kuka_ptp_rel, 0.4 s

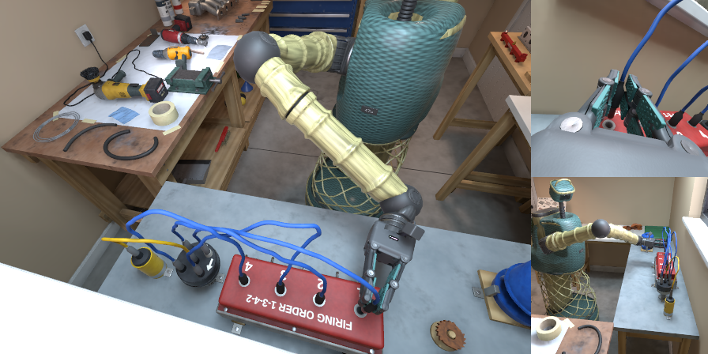R joints 114 6 62 101 18 82 118, 869 189 1034, 100 4 -1, 4 -100 0, 15. Torso joints 502. Base. Camera 1037 103 1536, -49 -37 -79, -52 85 -8

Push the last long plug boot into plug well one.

PTP_REL {A1 -1.56, A2 -0.27, A3 -1.18, A4 0.18, A5 -2.27, A6 1.18, A7 1.52}
GRIP(0.0)
